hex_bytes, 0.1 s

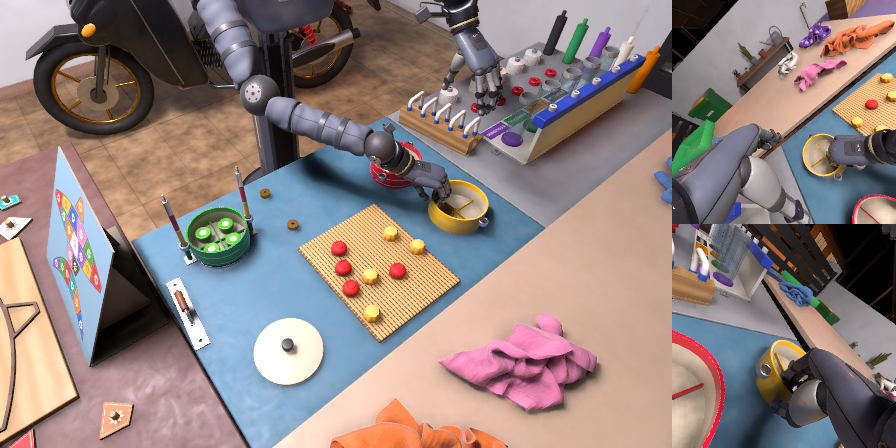R 255 773 752, 25 97 -2, 97 -25 -6, 12, tips 15 32 124, 21 59 125, 4 60 125, -12 58 122, -28 60 109. L 291 525 819, 0 100 0, -56 0 83, 96, tips 15 12 123, 21 -106 124, 4 -106 125, -13 -107 122, -28 -104 102. Base. Camera 818, 1 76 65, 100 -1 0

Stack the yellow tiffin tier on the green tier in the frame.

802802806800800800F0B80180C8008007EF8008007EF8008007EA8007FF7E9800800800800800800800000800800800800800800800800800800800800800800800800800800
